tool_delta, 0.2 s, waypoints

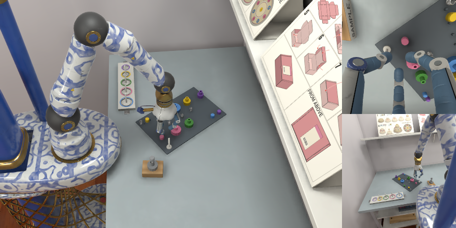R -23 1124 893, 0 100 1, 40 -1 92, 27, tips 0 -22 147, 18 11 147, -19 10 146. Base. Camera 1220, 0 76 65, 100 0 0

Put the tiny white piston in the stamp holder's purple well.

R475479507501500501499i500500500m501500500 B500500500
